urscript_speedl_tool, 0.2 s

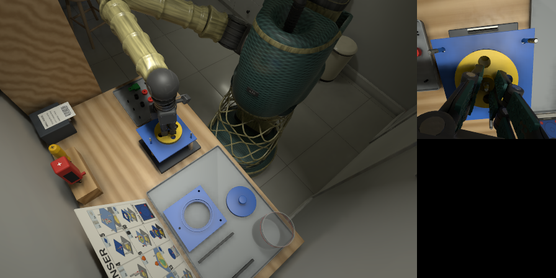R -79 736 429, 0 100 0, 26 0 -96, 20. Camera 879, 8 88 47, 100 -9 0

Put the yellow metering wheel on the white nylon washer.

speedl(in_tool([0.002, 0.000, 0.000, 0.00, 0.00, 0.00]), a=5)
rq_move(182)
